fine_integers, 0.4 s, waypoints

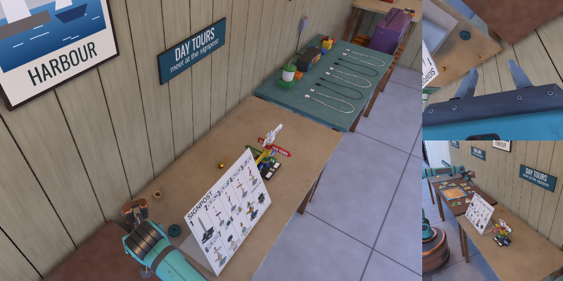R 706 -109 305, 50 -28 -82, 49 87 0, 60. Base. Camera 249 167 1203, 43 -58 -70, -79 -61 2
70587,-10949,30530,6390,24596,-1973,6003,0,0,0

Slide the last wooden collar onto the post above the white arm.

78848,-19805,22464,8437,23275,-3083,6003,0,0,0
